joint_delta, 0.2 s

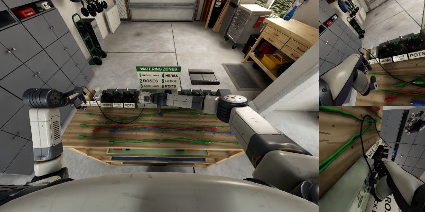R joints 65 14 -97 75 25 -16 -16, 639 106 938, 78 13 -61, -16 99 0, 2, tips 17 35 106, 18 60 108, 6 44 70, -10 40 62, -21 39 56. L joints 7 30 19 121 27 -97 21, 480 409 1049, 4 -10 -99, -93 -37 0, 10, tips 17 -29 107, 17 -65 108, 6 -43 74, -10 -40 66, -22 -39 60. Torso joints 819. Base. Head 0 53. Camera 123 0 1522, 60 0 -80, 0 -100 0

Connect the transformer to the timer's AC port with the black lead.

R497499500498500499501499t505527479i506473479m500500497r500500497l500500499 L501500499498500500500501t500500500i500501500m500500500r500500500l500500500 B500500500
